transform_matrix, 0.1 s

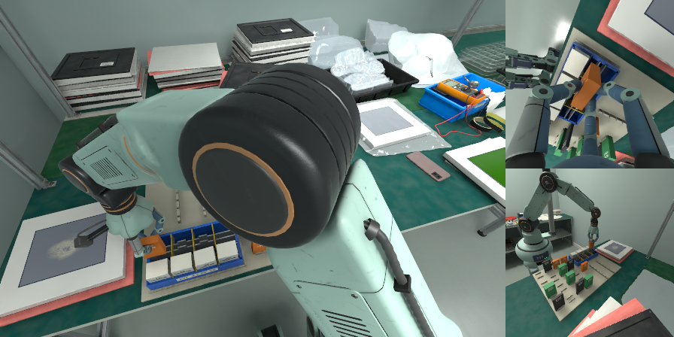R 344 375 903, -7 1 -100, 100 0 -7, 19, tips 0 -22 147, 11 9 145, -13 9 145. Base. Camera 52 189 1437, 63 -17 -75, -26 -97 0
matrix: -0.004 0.998 -0.070 0.344 1.000 0.005 0.009 0.375 0.010 -0.069 -0.998 0.903; gripper: 0.019; thumb: 0.000 -0.022 0.147; index: 0.011 0.009 0.145; middle: -0.013 0.009 0.145
base: 0.000 0.000 0.000

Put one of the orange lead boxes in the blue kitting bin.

matrix: -0.009 0.997 -0.072 0.345 1.000 0.009 -0.001 0.376 0.000 -0.072 -0.997 0.891; gripper: 0.005; thumb: 0.000 -0.015 0.144; index: 0.009 0.003 0.143; middle: -0.010 0.005 0.143
